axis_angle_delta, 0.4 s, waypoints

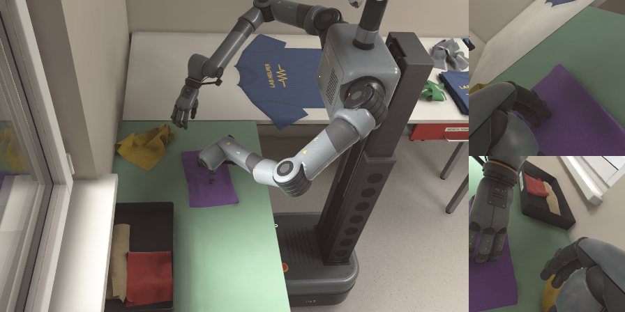R 585 -149 925, 0 1 -100, 54 84 1, 50, tips 17 13 123, 27 80 125, 6 80 124, -16 80 121. L 505 10 803, 0 -1 -100, -11 99 -1, 69, tips 17 -4 123, 27 -90 125, 6 -90 125, -16 -90 121. Base. Camera 616 1203 2133, -12 -69 -72, -99 9 8

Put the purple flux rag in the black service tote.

right position: 0.0 0.0 0.0; rotation: -0.16 0.65 -0.74 0.1; gripper: 5.0; thumb: 0.0 0.0 0.0; index: 0.0 0.0 0.0; middle: 0.0 0.0 0.0; ring: 0.0 0.0 0.0
left position: -0.1 0.6 0.0; rotation: 0.40 -0.64 -0.66 0.7; gripper: 7.0; thumb: 0.0 0.0 0.0; index: 0.0 0.0 0.0; middle: 0.0 0.0 0.0; ring: 0.0 0.0 0.0
